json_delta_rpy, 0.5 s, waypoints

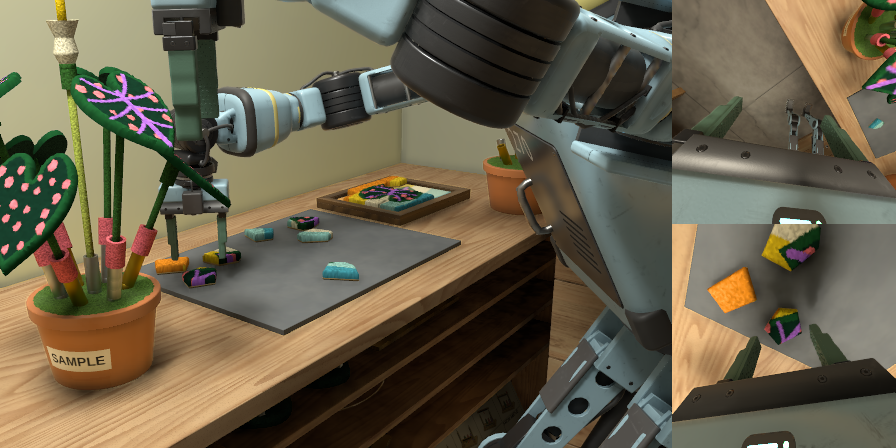R 607 -217 65, 0 1 -100, -100 -5 0, 69. L 512 305 373, 0 0 -100, 0 -100 0, 110. Base. Camera 412 973 470, -3 -96 -29, -100 4 -2

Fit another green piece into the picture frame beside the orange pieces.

{"right": {"position": {"x": 2.6, "y": -0.3, "z": -37.5}, "rotation": {"roll": 0.0, "pitch": 0.0, "yaw": 0.5}}, "left": {"position": {"x": 0.1, "y": -0.1, "z": -0.1}}}
